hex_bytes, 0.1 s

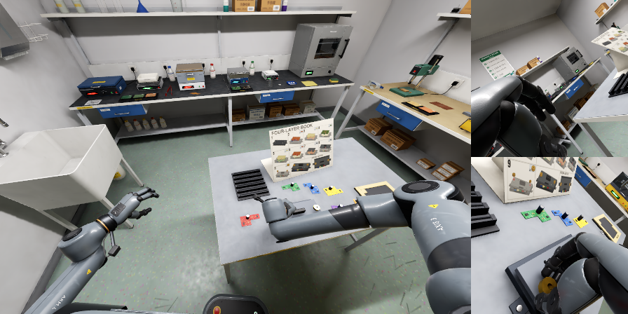R 205 696 330, 0 100 0, 81 0 59, 23, tips 18 26 124, 25 66 125, 6 65 124, -14 42 56. L -342 580 323, 30 77 57, -35 64 -68, 46, tips 17 -15 123, 26 -78 125, 6 -78 125, -13 -40 67. Base. Head 3 45. Camera 751, 0 70 71, 100 0 0

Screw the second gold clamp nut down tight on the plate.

8057FC8027FD7F656AAE07FB7E580080180D8008008148007FF7F9821800800800800800800841800800800800800800800800800800800800800800800800800
